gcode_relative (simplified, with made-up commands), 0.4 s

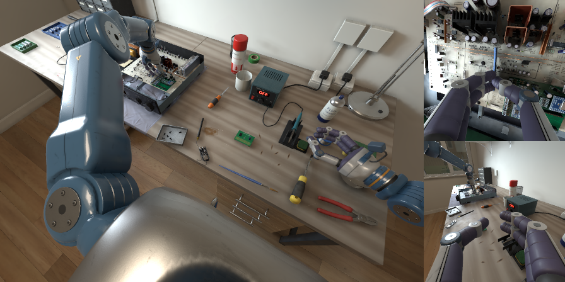R 517 -81 180, 41 90 -17, 91 -42 0, 19, tips 0 -18 145, 12 17 147, -12 18 147. L 610 652 56, 14 26 -96, 9 -96 -25, 0, tips 0 4 144, 12 -5 146, -12 -6 146. Camera 135 35 607, 44 27 -86, 52 -86 -1

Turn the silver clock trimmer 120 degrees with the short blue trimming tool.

T1 G91 G1 X0.0 Y0.0 Z0.0 A0.0 B0.0 C0.0 S18.9
T2 G91 G1 X1.2 Y-3.8 Z0.5 A0.0 B0.1 C12.0 S0.0
T2 M100 (thumb) 0.0 -0.9 0.1
